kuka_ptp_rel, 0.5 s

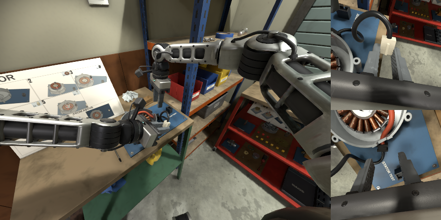R joints 103 20 -107 67 -66 80 122, 539 -90 113, -5 14 -99, 98 19 -2, 43. L joints 94 28 -112 123 -157 31 -107, 395 -84 96, 37 -76 -53, -90 -44 0, 21. Torso joints 376. Base. Head -14 40. Camera 122 -21 419, 74 -19 -65, -25 -97 0

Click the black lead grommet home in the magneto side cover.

R: PTP_REL {A1 -1.39, A2 0.71, A3 1.05, A4 -0.69, A5 0.16, A6 -0.19, A7 -7.59}
L: GRIP(0.2)
